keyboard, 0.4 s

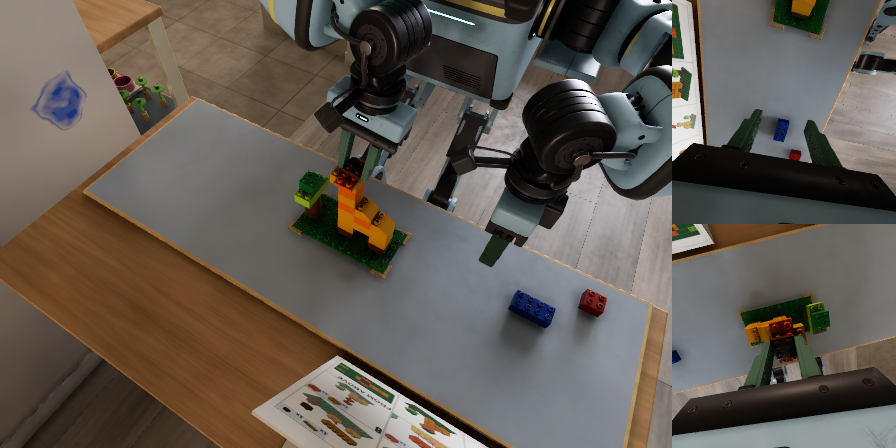R 34 465 430, -14 99 -2, -85 -11 52, 31. L 233 494 315, -1 100 -1, 52 1 85, 60. Base. Camera 660, 1 82 57, 100 -1 0

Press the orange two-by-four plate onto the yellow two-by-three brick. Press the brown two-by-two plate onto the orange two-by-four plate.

R> a5 f3 s1 l2 x30
